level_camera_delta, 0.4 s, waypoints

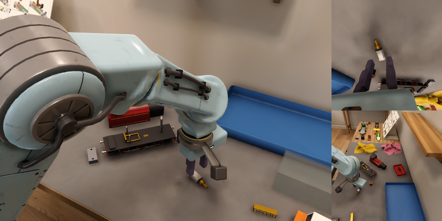R 70 511 442, 0 100 -1, -80 0 -60, 29. Base. Camera 563, 1 62 79, 100 -2 0

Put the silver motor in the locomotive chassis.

R507535505500499500497 B500500500
